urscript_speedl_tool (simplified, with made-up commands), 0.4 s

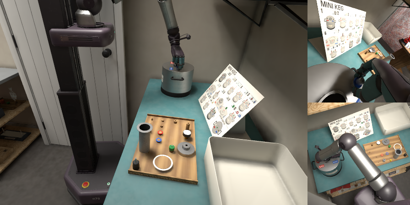R 179 402 1134, 1 100 0, 26 0 -96, 22, tips 13 26 124, 23 62 125, 6 63 125, -10 42 57, -22 41 51. Base. Camera 1394, 2 51 86, 100 -4 0

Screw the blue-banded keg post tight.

speedl(in_tool([0.000, 0.000, 0.000, -0.02, -0.01, 0.72]), a=5)
rq_move(198)
set_thumb([-0.011, -0.038, 0.008])
set_index([0.003, 0.015, 0.004])
set_middle([0.000, 0.018, 0.006])
set_ring([0.000, -0.001, -0.001])
set_little([0.000, 0.000, 0.000])
set_base([0.000, 0.000, 0.000])
